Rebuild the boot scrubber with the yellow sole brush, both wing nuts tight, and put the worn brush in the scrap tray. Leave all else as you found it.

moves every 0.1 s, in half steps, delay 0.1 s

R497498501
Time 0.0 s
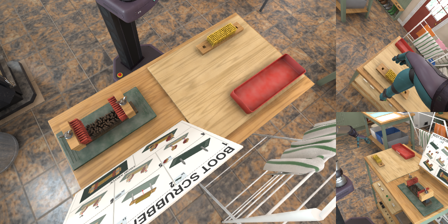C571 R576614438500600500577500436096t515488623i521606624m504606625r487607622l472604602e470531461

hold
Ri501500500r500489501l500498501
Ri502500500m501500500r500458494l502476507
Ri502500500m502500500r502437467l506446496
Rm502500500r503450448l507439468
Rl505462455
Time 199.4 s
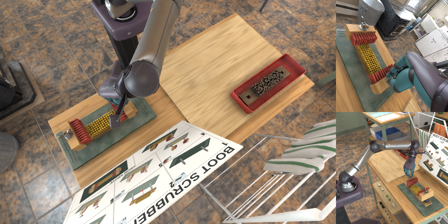C571 R458629305499600500407499537002t513530622i520541622m504553626r488555623l472549609e505585384

hold
Rt514537481i498489494
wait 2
R509504504499488497500t508520494i499495497m501490495r500495498
R511504502499472497500t499500500i499500500m500499500r500499500
R512504503499462497500t500498500i500502501m500502500r500502500l500502500
R512500503499462497500t500495500i501502501m500504500r500505500l499504500
R509482504499474497500t500490500i501512500m500514500r500514500l500513500
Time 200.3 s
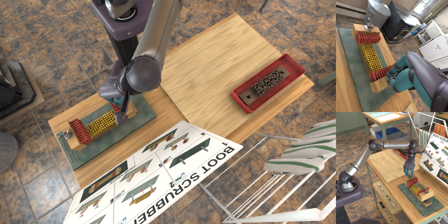C571 R458629305499600500403499524005t513530622i520545624m504554626r488555623l472549609e507583388

R506460502500484500500t501481501i502533499m500528500r500523499l500529500
R497444498500488500500t501474502i500548495m501529499r501525499l501530501
R487442494500484500500t501483501i499534498m501518499r500517499l499526499
R476458489498470499500t501494500i499512500m500509499r500511499l501514499
R467478481500456500500i499497503e491472518
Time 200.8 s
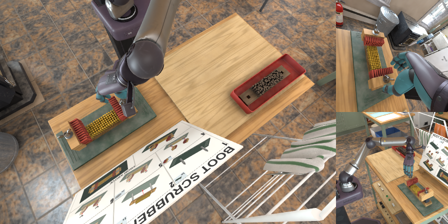C571 R459620305500600500400500507071t515503624i521592623m504586625r488585622l471586610e505577392

R459492476500442500500l501503499e489468521
R455500471500434500500i500498501
R453500470498430499500
R453500470498428499500l500499500
R450500470498428499500
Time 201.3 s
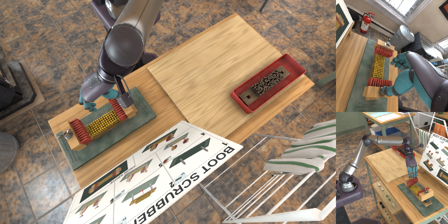C571 R451619300500600501406500467069t515505624i521588625m504589625r488589622l472591608e502570396

R448500469499428502500l501499501
R448500469497428501500l501499501
R451500469497428501500
R451500469498428499500l500501500
R450500470498428499500
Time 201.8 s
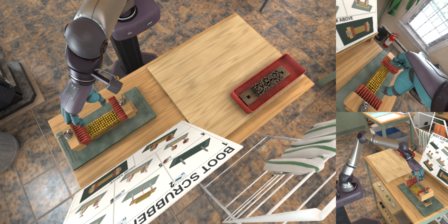C571 R441619292500600501436500423069t515505624i521588625m504589625r488589622l473589609e486556398

R450498470498428499500
R450496470498428499500
R451496469498428499500e397492467
R451496469498428499500e403506459
R451498469498428499500e407518452
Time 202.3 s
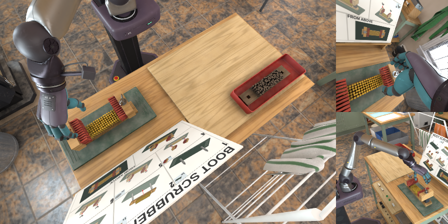C571 R430619285500600501485501401069t515505624i521588625m504589625r488589622l473590609e463550393

R453500470497428498500e409528449
R455500474497434498500
R462502478498444496500
R474510485499462497500
R485518493499478497500
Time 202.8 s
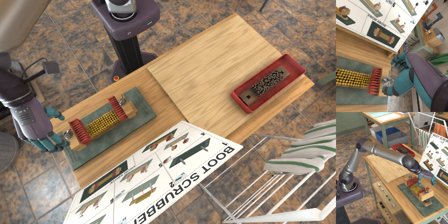C571 R420619279499600500535500406069t515505624i521588625m504589625r488589622l473590609e445555382

R496518500500490500500
hold
hold
hold
hold
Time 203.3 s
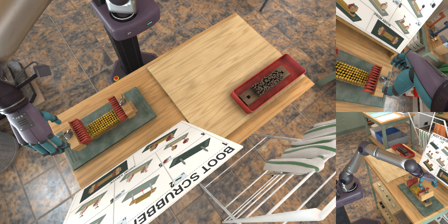C571 R419622277500600500544500410069t515505624i521588625m504589625r488589622l473590609e441558379

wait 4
R510508492
R516520482498500499500
R516534482
R509536489
R504526498
hold
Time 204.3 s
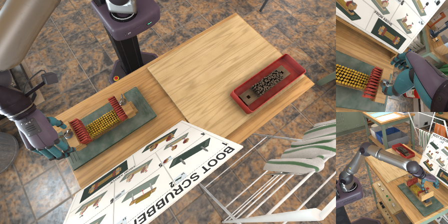C571 R421627274500600500544500410069t515505624i521588625m504589625r488589622l473590609e441560377

R501502503
hold
hold
hold
R519498500
R537498495
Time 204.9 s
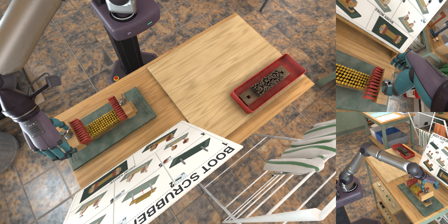C571 R421629274500600500544500410069t515505624i521588625m504589625r488589622l473590609e441560377

R543498480
R533498464
R510498452t501503501
R487500449t501504501
R463500462t500505501
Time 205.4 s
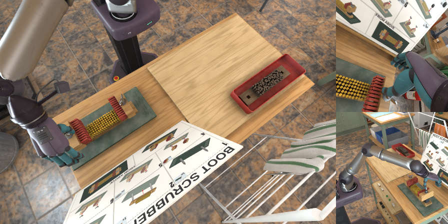C571 R428629269500600500544500410072t515502624i521588625m504589625r488589622l473590609e443563374

R448500481t499505500
R444498507t498504500
R448498529t497503500
R465498547t496500500
R487500558t496498500
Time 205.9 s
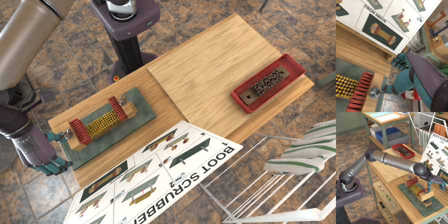C571 R419629265500600500544500410064t517510625i521588625m504589625r488589622l473590609e437568369

R514500556t497495500
R536500547e532460535
R552498526t501494499
R557498503t503495499
R552498479
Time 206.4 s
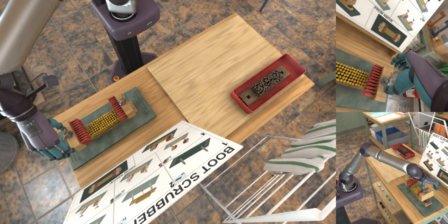C571 R420630275500600499544499410067t511506624i521588625m504589625r488589622l473590609e441560377

R538498460t505499500
R514498449t505502500
R490498449
R464498460t502504500
R449498476t500504501
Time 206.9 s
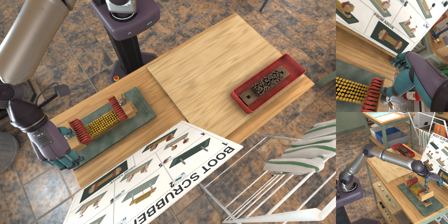C571 R427630267500600500544500410072t517502624i521588625m504589625r488589622l473590609e442565372

R442498501t498504501
R447500523t496503501
R462500544t494501500
R482500557t494498500
R510498559t496496499
